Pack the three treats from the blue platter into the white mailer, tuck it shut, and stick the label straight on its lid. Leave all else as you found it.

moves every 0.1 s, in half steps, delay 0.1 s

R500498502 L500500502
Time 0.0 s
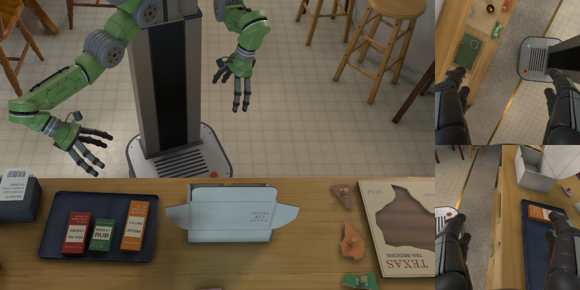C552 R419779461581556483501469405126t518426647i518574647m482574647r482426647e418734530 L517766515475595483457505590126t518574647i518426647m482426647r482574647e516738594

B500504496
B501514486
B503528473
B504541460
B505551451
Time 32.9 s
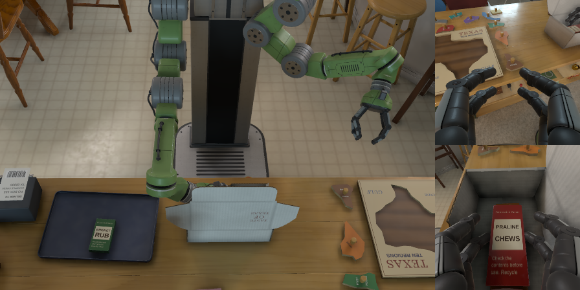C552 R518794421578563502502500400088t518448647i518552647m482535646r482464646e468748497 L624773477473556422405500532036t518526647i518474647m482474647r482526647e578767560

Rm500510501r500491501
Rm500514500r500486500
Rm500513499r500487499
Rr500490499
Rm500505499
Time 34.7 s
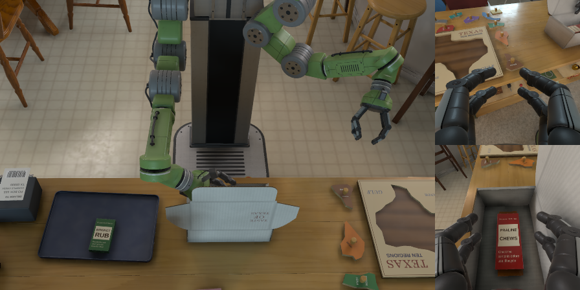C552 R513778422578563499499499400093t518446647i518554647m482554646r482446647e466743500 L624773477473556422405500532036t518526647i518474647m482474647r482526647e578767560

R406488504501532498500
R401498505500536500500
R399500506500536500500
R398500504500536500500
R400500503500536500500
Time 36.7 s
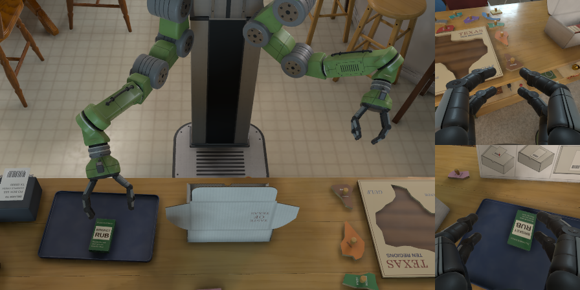C552 R432782414518563424403500477093t518446647i518554647m482554646r482446647e452757530 L624773477473556422405500532036t518526647i518474647m482474647r482526647e578767560

R477516481500536502500
R482514484500530500500
R487510489500522500500
R493504496
R498500499499504502500
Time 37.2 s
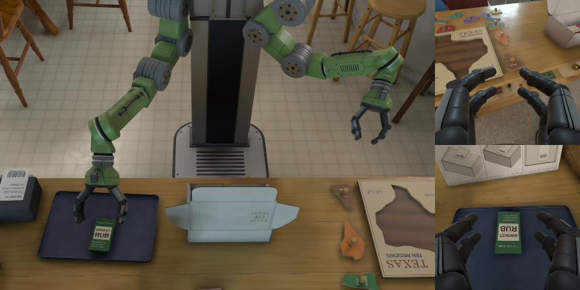C552 R425786409496563422400500505093t518446647i518554647m482554646r482446647e454759529 L624773477473556422405500532036t518526647i518474647m482474647r482526647e578767560

hold
hold
R500498502
hold
R500500502t500505500i500498500m500497500r500502500
R499508496504500499500t500511500i500492500m500491500r500508500
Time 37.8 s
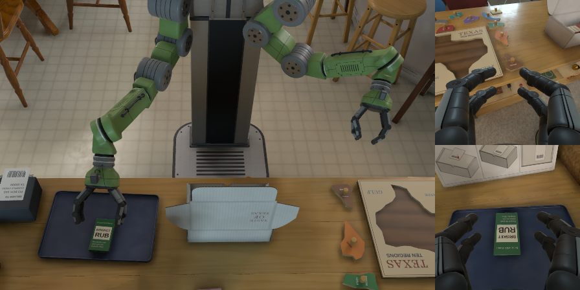C552 R424786408494563422400499507093t518446647i518554647m482554646r482446647e455759529 L624773477473556422405500532036t518526647i518474647m482474647r482526647e578767560

R500518490506500499500t500513500i500489500m500488500r500512500
R499530480508500498500i500488500m500488500r500512500
R498540474510500500500i500488500m500488500r500512500
R499538480508500500500t500502500i500488500m500488500r500512500
R499530488t500503500i500489500m500494500r500511500
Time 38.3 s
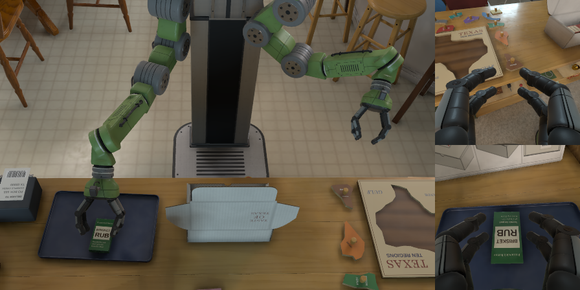C552 R424792404495567426400500507067t518459647i518542647m482540646r482459647e453758523 L624773477473556422405500532036t518526647i518474647m482474647r482526647e578767560

R499520496t500508500i500495500m500495500r500505500
R500512500t500501500m500498500r500502500
Rt500507499i500489498m500486498r500513498
R499502502496500501500t500516496i500473492m500471492r500529492
R499502502494500499500t500528491i500460483m500456482r500543482
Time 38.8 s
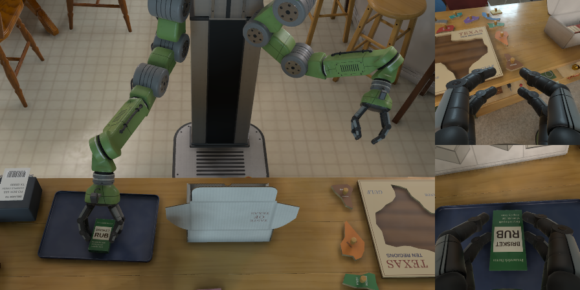C552 R424797402495568427400500507046t518466646i518528646m482534647r482466647e453758521 L624773477473556421405500532036t518526647i518474647m482474647r482526647e578767560

Ri500470485m500458482
R499502504496500501500t500490503i500521506m500498500r500503500
R501502504494500501500m500497500r500503500
R501502504494500501500t500484506r500504500
R499502502496500501500i500513503m500495500r500506500
